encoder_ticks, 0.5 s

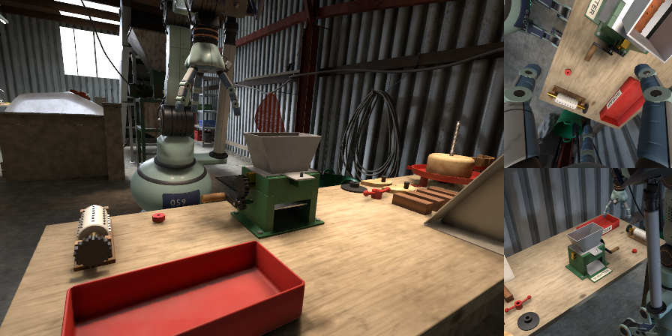R joints 4 -9 106 0 72 -4, 355 -25 308, 1 -1 -100, 100 0 1, 142, tips 0 -82 146, 71 41 147, -71 41 147. Torso joints 158. Base. Camera 996 -246 314, -85 48 -22, 49 87 5
2091,1940,3251,2049,2866,2008,142,0,-82,146,71,41,147,-71,41,147,158,0,0,2048

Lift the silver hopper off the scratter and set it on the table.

1866,2057,3105,2010,2903,2239,142,0,-82,146,70,41,146,-71,41,147,158,0,0,2048
